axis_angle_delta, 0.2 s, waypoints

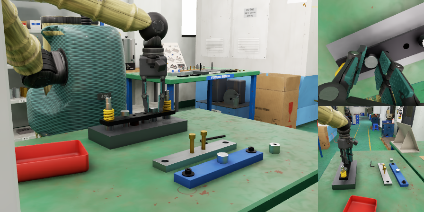R 579 -20 936, 0 0 -100, -57 -82 0, 29. Base. Camera 1378 -571 1125, -80 57 -19, 58 81 0

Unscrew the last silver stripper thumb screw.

position: 0.0 -0.1 0.0; rotation: 0.00 0.00 -1.00 50.7
base: 0.0 0.0 0.0
